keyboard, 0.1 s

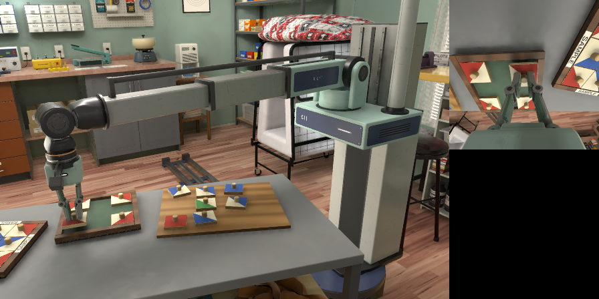R -370 420 734, 0 100 0, -96 0 -28, 12. Base. Camera 475, -1 34 94, 100 3 0

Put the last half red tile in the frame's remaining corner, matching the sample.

> f4 x12
